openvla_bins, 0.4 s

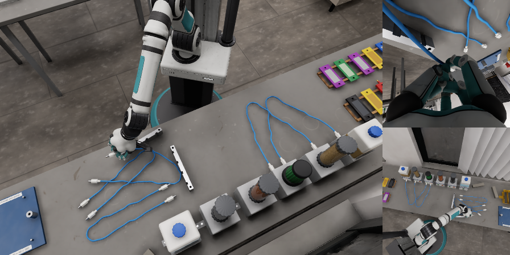R -303 102 1056, -47 53 70, -81 5 -58, 22, tips 0 24 107, 10 -2 143, -15 -18 79, 4 -7 126, -9 -2 144. Base. Camera 1097, 0 -43 -90

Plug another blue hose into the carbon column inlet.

159 114 116 127 104 78 48 128 128 128 128 128 128 128 128 128 128 128 128 128 128 128 128 128 128
